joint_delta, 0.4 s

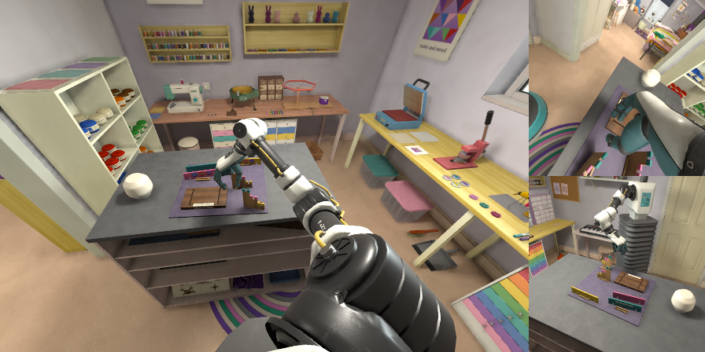R joints 30 43 91 73 -99 -35, 477 -372 157, -12 5 -99, 66 75 -4, 32, tips 15 23 124, 24 69 125, 6 70 125, -10 40 66, -21 39 60. Torso joints 419. Base. Head -49 41. Camera 42 -55 655, 49 -57 -66, -76 -65 0

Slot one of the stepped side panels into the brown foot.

R444552539548546338499t500501500i500500500m500499500r500500499l500500500 B500500500 E501500
